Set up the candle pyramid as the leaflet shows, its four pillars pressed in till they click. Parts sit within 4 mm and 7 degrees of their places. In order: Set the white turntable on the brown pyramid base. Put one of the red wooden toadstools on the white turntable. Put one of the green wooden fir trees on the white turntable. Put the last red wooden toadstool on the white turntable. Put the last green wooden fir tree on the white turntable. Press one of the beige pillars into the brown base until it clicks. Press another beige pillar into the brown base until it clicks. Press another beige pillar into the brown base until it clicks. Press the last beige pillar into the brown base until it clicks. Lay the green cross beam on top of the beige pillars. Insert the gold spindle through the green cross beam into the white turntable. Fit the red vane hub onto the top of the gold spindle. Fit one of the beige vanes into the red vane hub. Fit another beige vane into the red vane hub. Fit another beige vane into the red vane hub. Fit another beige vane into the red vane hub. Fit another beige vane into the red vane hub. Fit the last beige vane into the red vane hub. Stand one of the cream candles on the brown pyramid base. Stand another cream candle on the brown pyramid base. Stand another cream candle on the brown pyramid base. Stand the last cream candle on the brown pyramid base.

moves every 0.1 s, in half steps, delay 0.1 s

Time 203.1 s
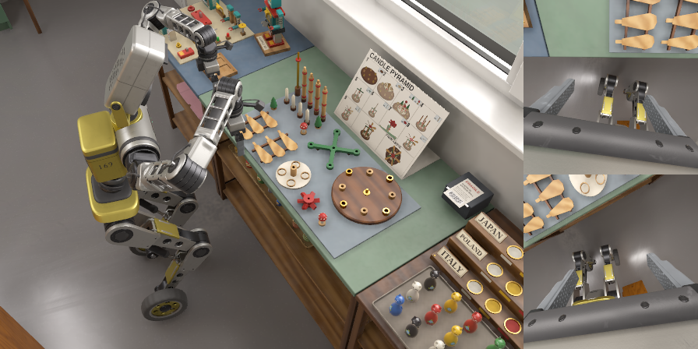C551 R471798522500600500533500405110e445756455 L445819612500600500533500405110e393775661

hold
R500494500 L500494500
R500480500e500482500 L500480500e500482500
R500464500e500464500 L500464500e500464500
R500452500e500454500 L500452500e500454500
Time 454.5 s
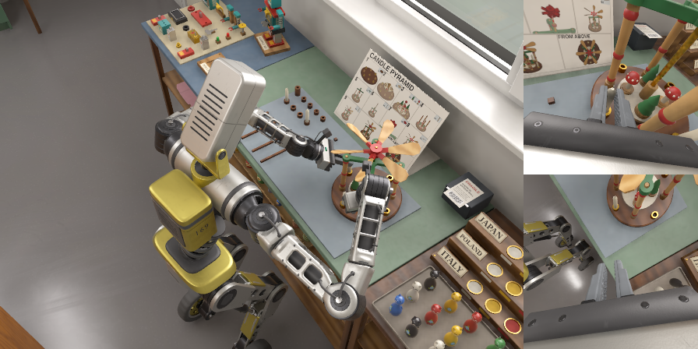C551 R561807460493594534598500521013e543788380 L571853543590543499499500400013e461810579

hold
hold
R500500500500500500521 L500498500500500500510
hold
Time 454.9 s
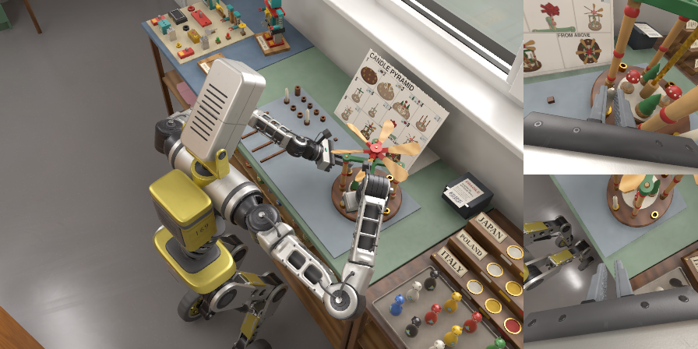C551 R561807460493594534598500521013e543788380 L571854543590543499499500400018e461811578

L500500500
hold
R499502504 L497500500
R495506514503502500500 L489494500
R487512531506504500500 L476490505e483490515
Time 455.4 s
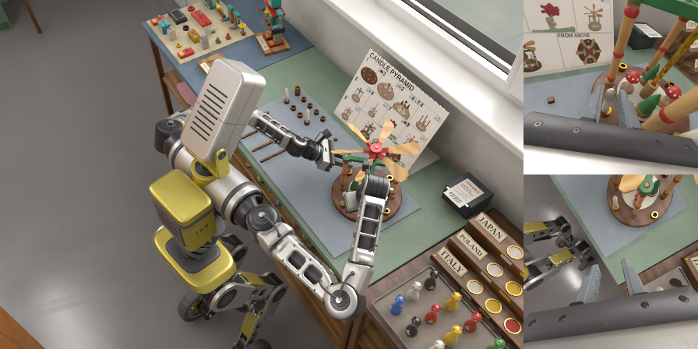C551 R561807460493594534598500521034e544788380 L571854543590543499499500400023e461811579

R476518552507506498500 L464486515500498500500e471488522
R468526572510506498500 L453488530500494500500e457490528
R461532587514508500500 L445490550500492500500e443492531
R459536593514510500500 L441496568500490500500e433492533
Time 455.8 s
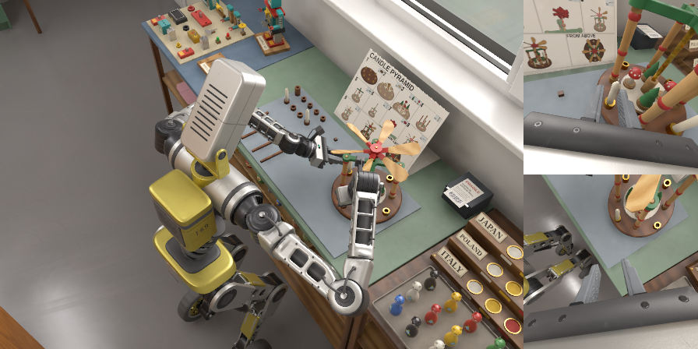C551 R555812473495592540599498517034e548787385 L562851547590543502502500400023e452808585

R456536596514510500500 L441500585500486500500e427492530
R457536597517508500500 L442502593500484500500e427494525
R457536597517508500500 L442502596500484500500e426494520
R456536596516510498500e547502581 L442504596500484500500e427492516
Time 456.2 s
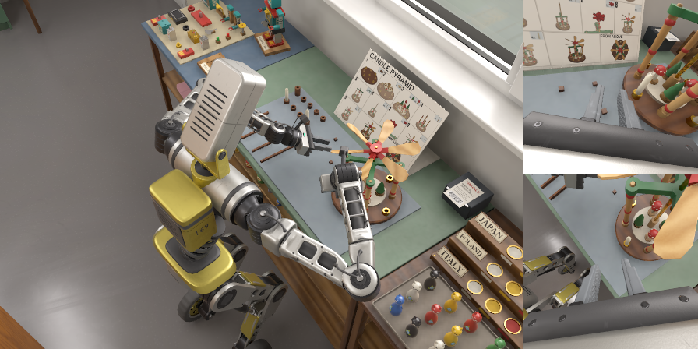C551 R548819491498587549599496510034e556787394 L551850563590543510511500401023e440807590

R457536597514510500500e545504592 L443504598500484500500e428492512
R459534596517510500500 L442504596500484500500e432492507
R460536597517510500500 L442504596500484500500e435490505
R457534597516510498500 L442504596500484500500e438488502
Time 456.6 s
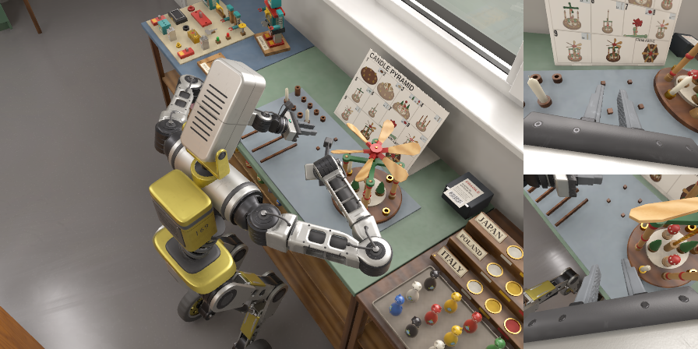C551 R538826511502581558600495503034e566789413 L538851584588543520523500403023e424805592

R457536597516510498500 L442504596500482500500e443490499
R460536597516510498500 L442504596500482500500e448490497
R461536596516510498500 L442502596500484500500e452490496
R460536597516510498500 L440502598500484500500e456490494
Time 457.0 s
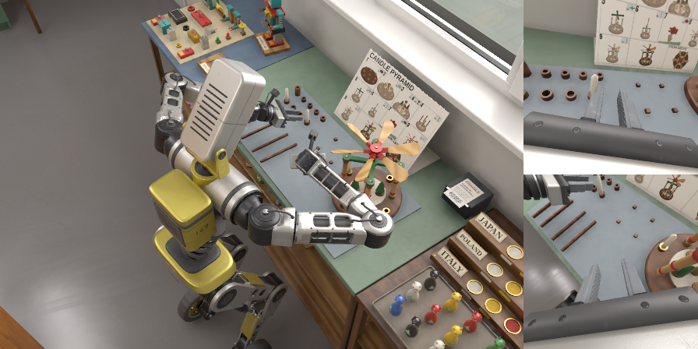C551 R529834532507574566600495496034e569795438 L526852605585543531535500406023e412803592

R460536597516510498500 L440502598500484500500e462490494
R461536596516510498500 L443504595500484500500e472492495
R461536596516510498500 L450506590500484500500
R461536596516510498500 L461506582500486500500
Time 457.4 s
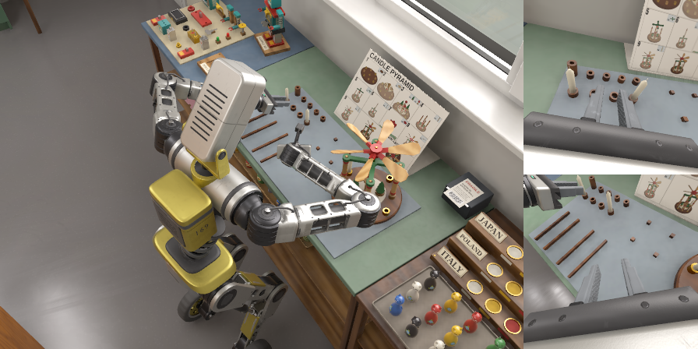C551 R520842552512567574599495488034e564805460 L513853626581543541545500411023e404801591

R461536596516512498500 L476508566500490500500
R473532595516512498500e444538568 L493510545500494500500
R492528592516510498500e449528554 L503510525
R516522587516510498500e459522538 L507506513
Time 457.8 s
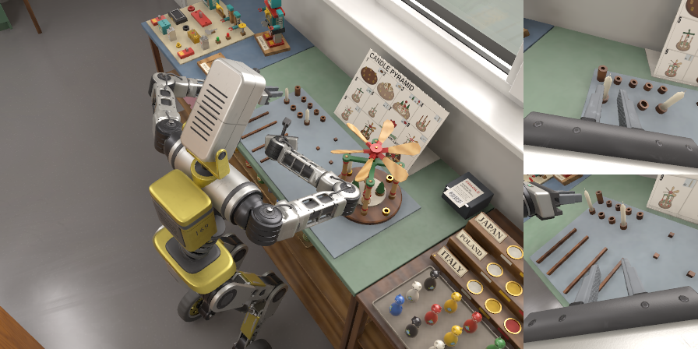C551 R512849573518558579598496480034e552815477 L508854640577543547552500415023e404802591

R542516584516510498500e468514528 L504502504
R563512582514510500500e475508523
R574510579514510500500e477506522
R570508572513508498500e474504522
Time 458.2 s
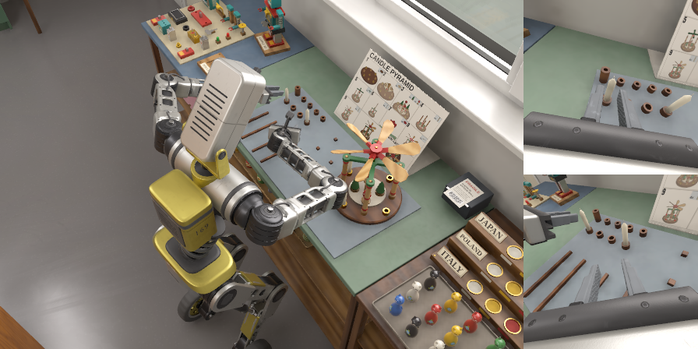C551 R519853591524549584596498474034e545818484 L509855642577543547552500415023e405802591

R558508561510506498500e471502525
R544510547506504500500e474500522
R529510530503504500500e481500517
R516506515
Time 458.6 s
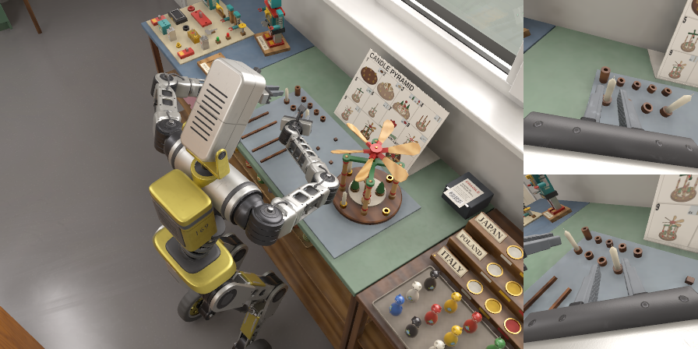C551 R530855604527543586595500470034e539819490 L509855642577543547552500415023e405802591

R506502506
hold
hold
R504504510500500500494 L510504504500500500505
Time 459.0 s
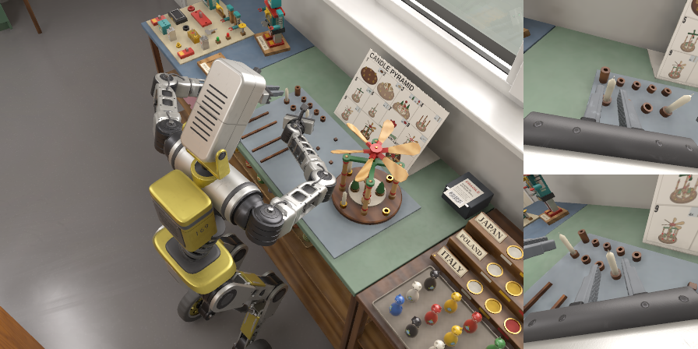C551 R532855606528542586595500469034e537819491 L509855642577543547552500415023e405802591

R509508522 L520510508
R511512532 L529514513
R512514534 L530516518
R509512525 L524512515
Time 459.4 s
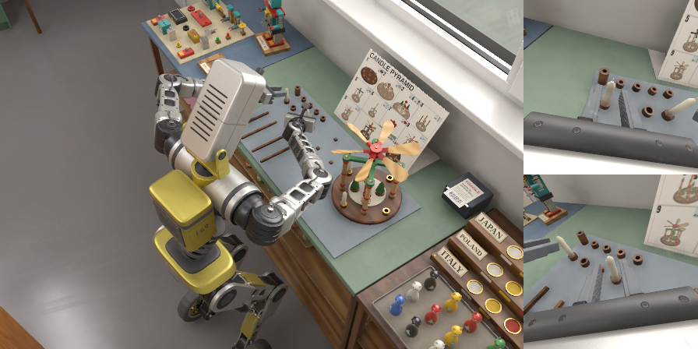C551 R534857610528542586595500469028e533819494 L512857643577543547552500415028e409804592

R505508515 L514508508
R503502506 L504504504
hold
L500500500
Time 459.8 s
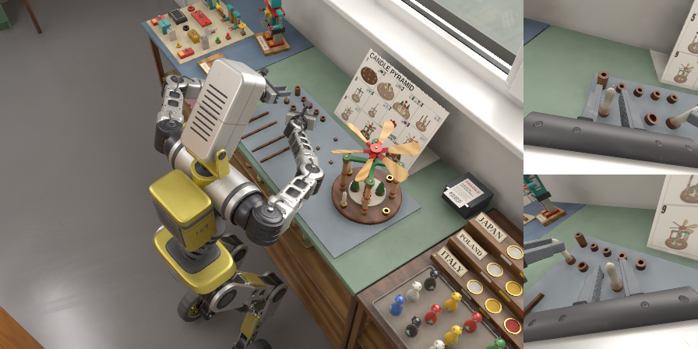C551 R535859614528542586595500469028e528818497 L516859645577543547552500415028e414806592

hold
R500500500501500499481 L500500500500500500481
hold
hold
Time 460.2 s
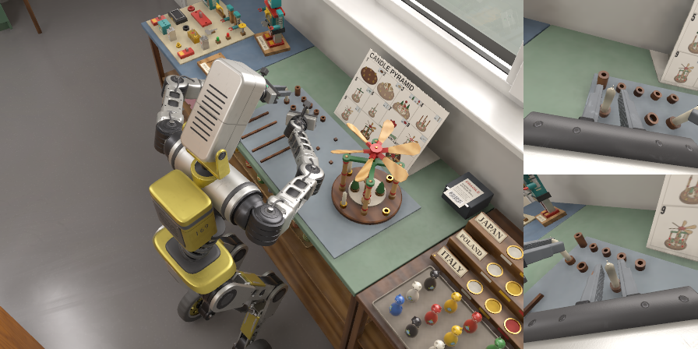C551 R535859614529542586595500469013e529818497 L516859645577543547552500415013e414806592

R500500500500500500495
hold
L500500500500498500495
L500500500500498500504
R501494501 L500494500
R501488501 L500488500
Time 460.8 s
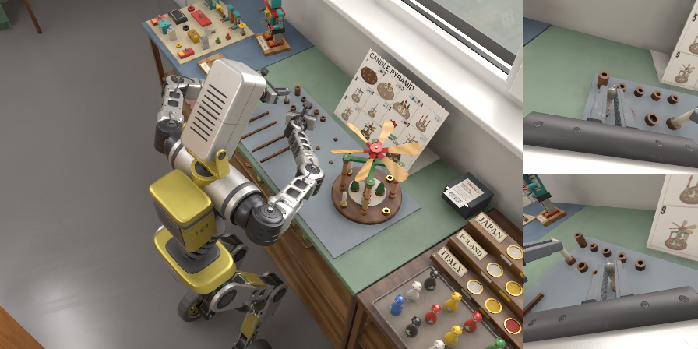C551 R535859614529542586595500469012e529818497 L516859645577543548553500415013e414806592

R500478500 L499478499
R499472499 L496468499500502500500
R494468489499498501500 L483466498500504500500
R485468478 L467468494500504500500
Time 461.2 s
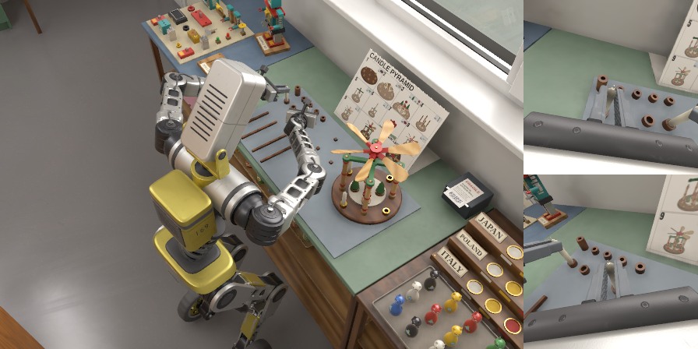C551 R535855614529542586595500469012e530817497 L516854645577543547553500415013e413802593

R475476460500496500500e546492472 L445476489500506500500
R463484443500494500500 L425484484500510500500
R456492428500492500500 L408492481500512500500
R451498418500492500500 L399498479500512500500
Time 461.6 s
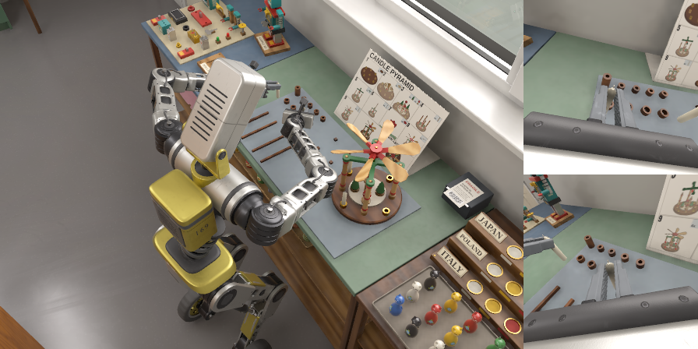C551 R530849606526542587596500472012e540815491 L504849643579543544548500413013e401797591

R455500411500492500500 L396498479500512500500
R464502408500490500500e544512442 L396498479500512500500
R474502406500490500500e545506438 L396500479500512500500
R482500403500492500500e542506432 L395500477500512500500
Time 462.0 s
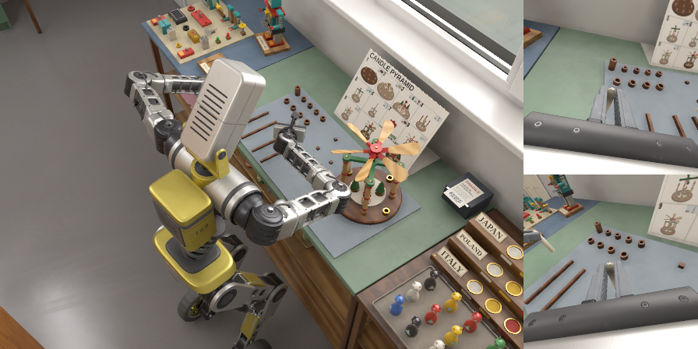C551 R521849587520542588597500478012e549819479 L482848639583542537541500409013e382793583

R487502400500492500500 L395498477500512500500
R493500400500490500500 L395500477500512500500
R493502400500490500500 L396500479500512500500
R492502401500492500500e528498421 L395500480500512500500e461478457
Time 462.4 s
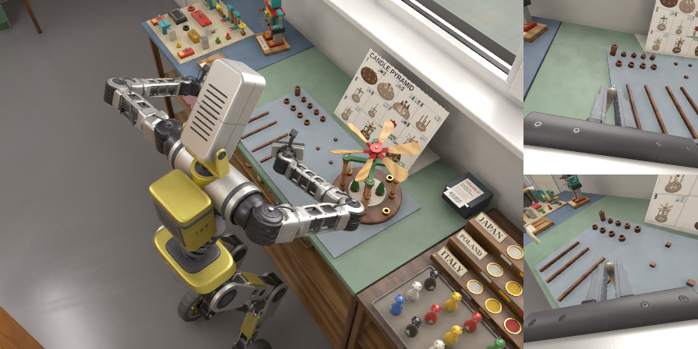C551 R518848566514542590599500484012e558821463 L460848634586542530533500405013e368791572

R493502411500492500500 L395498480500512500500e468478461
R494500425 L399498479500512500500
R494502445497496500500 L408498481500510500500
R498500465500496500500 L420500482500508500500
